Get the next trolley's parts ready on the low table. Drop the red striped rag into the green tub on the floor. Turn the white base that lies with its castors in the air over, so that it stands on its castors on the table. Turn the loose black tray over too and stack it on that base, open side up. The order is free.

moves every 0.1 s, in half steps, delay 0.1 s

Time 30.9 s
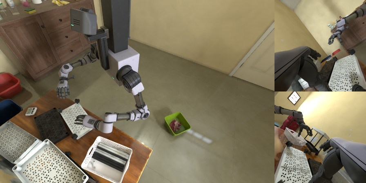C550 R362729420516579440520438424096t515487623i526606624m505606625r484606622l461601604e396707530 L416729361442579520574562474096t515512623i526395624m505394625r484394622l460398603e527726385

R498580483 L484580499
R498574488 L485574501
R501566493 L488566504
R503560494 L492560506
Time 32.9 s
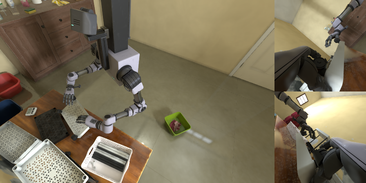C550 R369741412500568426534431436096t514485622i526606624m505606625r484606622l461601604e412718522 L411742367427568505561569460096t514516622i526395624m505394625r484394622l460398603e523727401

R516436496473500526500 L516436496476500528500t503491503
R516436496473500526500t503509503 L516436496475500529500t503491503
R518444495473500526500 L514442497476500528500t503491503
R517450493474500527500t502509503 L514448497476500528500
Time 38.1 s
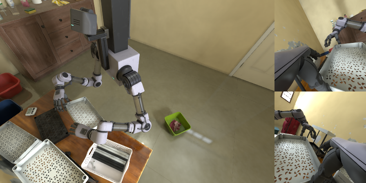C550 R376717387529585456513451414096t516483621i526606624m505606625r484606622l461601604e415728467 L417717342459585532585549481096t516514622i526395624m505394625r484394622l460398603e527715352

Rt511533506 Lt511471505
Rt511534506
Lt510471505
Rt510533506 Lt510472506
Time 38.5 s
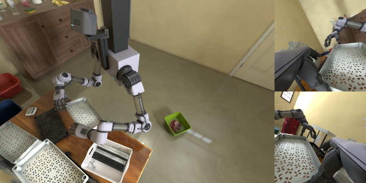C550 R376717387529585456513451414096t516484622i526606624m505606625r484606622l461601604e415728467 L417717342459585532585549481096t516515622i526395624m505394625r484394622l460398603e527715352

hold
hold
hold
Rt511530505
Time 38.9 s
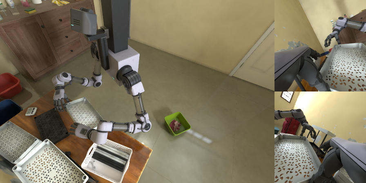C550 R376717387529585456513451414096t515486623i526606624m505606625r484606622l461601604e415728467 L417717342459585532585549481096t515516621i526395624m505394625r484394622l460398603e527715352

Lt510469507
R507502492 L493502508
R505512488 L489510506t511468506
R501524486 L486522503
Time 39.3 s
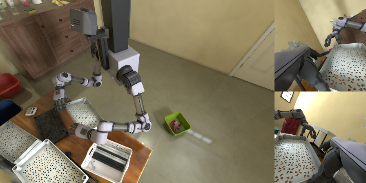C550 R376717387529585456513451414096t515487623i526606624m505606625r484606622l461601604e415728467 L417718342459585532585549481096t514515622i526395624m505394625r484394622l460398603e527715352

R498538483 L482536500
R494552480 L479548500
R493558479 L478556498t511468505
R492558477t511530505 L477556494t512468505
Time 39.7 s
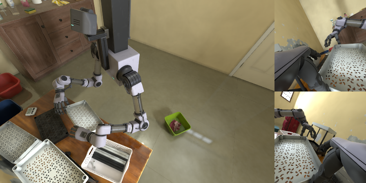C550 R374726385529585456513451414096t515486622i526606624m505606625r484606622l461601604e415728468 L415726340459585533585549481096t514515622i526395624m505394625r484394622l460398603e523718356

R491558475t511529505 L475556491t512468505
R490552472494504497500 L473550492503496505500
R488548473491504500500 L475548491500496509500
R488544477490504503500 L477542490499496512500
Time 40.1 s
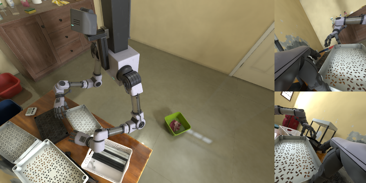C550 R370738381529585455513450414096t515486622i526606624m505606625r484606622l461601604e415728468 L412738336458585532585549480096t515513623i526395624m505394625r484394622l460398603e517722360

R491540482487504505500t511528505 L482538491496496514500t511470505
R495534487485504506500 L486534496494496514500t511472505
R500528491487504505500t510526505 L490526498496496514500t510474504
R499520494490504503500 L493518499498496510500t509476504
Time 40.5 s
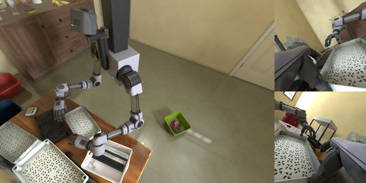C550 R366746380523583450516445418096t517487623i526606624m505606625r484606622l461601604e414728469 L409746333452583527581554477096t517510624i526395624m505394625r484394622l460398603e514723362

R497512499t508524505 L498510496t508477504
R495504503t507522504 L503502494503498505500t507479504
R490500507t506519503 L508498489t506482503
R491496509t504515502 L510494488t505486502
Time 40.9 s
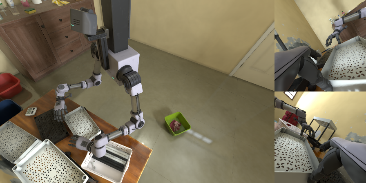C550 R364748381522582447517444419095t519496626i526606624m505606625r484606622l461601604e413728471 L410748331449582526579556477094t519503626i526395624m505394625r484394622l460398603e515723361

R493488508t503510501 L509486491t503491501
R494474506497502499500t501503501 L504474495501498502500t501497500
R495456507t500498500 L504458498t499502500
R495444512496502502500t498495499 L504442503497498504500t498506499
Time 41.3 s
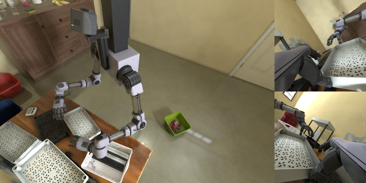C550 R363744383522581446516443420087t521504627i526606624m505606625r484606622l461601604e411728474 L412744329448582526579557478087t522496627i526395624m505394625r484394622l460398603e518721358

R496434522494500506500t496489498 L505432513495500507500t495511498
R494432532493500508500t495487497 L500432525493500508500t495513497
R482440539493500508500t496489497 L486440530493500508500t496510497
R459454538492500506500 L464454530493502508500t498506498
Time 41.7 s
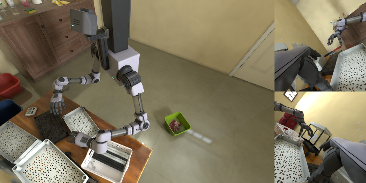C550 R361730388517580443518440422096t517492624i526606624m505606625r484606622l461601604e408728480 L412730332445580522577559475096t517508624i526395624m505394625r484394622l460398603e524718356

R431474532496502505500 L433474524
R410486527 L410486518499502503500
R402494525498502501500 L399494515501502502500
R403498522498504501500 L399498515500504500500
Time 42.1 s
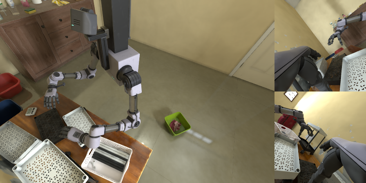C550 R347725394515579441519439423096t515488623i526606624m505606625r484606622l461601604e395722490 L398725337442579521574561473096t516512623i526395624m505394625r484394622l460398603e508724363

R407502522500504500500 L404500515
R410500523 L407500513498502501500
R412500522500504500500 L409500512498502501500
R422500519 L421500512
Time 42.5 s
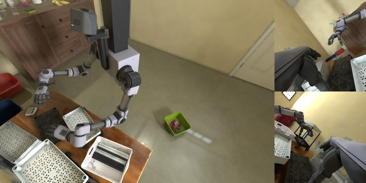C550 R326725399514579440518438423096t515488623i526606624m505606625r484606622l461601604e380714490 L377725340443579523573562471096t515512623i526395624m505394625r484394622l460398603e480725371

R443500512 L439498509500502500500
R468500508 L466500504
R490502503 L489500501
hold
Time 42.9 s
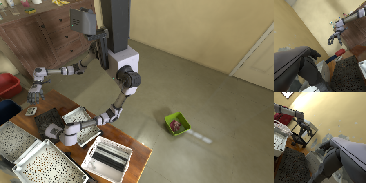C550 R315724402513579440517438423096t515488623i526606624m505606625r484606622l461601604e373708487 L365725342443579524573562470096t515512623i526395624m505394625r484394622l460398603e467721373

hold
hold
R497510499 L497512499
R498526496 L496528497
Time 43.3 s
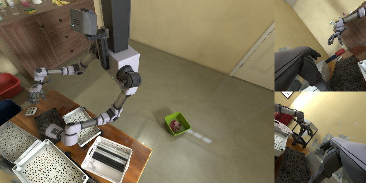C550 R315725402513579440517438423096t515488623i526606624m505606625r484606622l461601604e373708487 L365725342443579523573562470096t515512623i526395624m505394625r484394622l460398603e467721374

R499548494 L496548497
R500566491 L496564497
R499576489 L494576497
R497578490 L492580497
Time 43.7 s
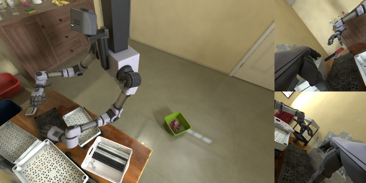C550 R315736400513579440516438423096t515488623i526606624m505606625r484606622l461601604e373709484 L364736341443579524573562470096t515512623i526395624m505394625r484394622l460398603e468721374

R500572491 L493572499
R501566493 L495566503
R505558493 L494558506
R507550492 L493550508
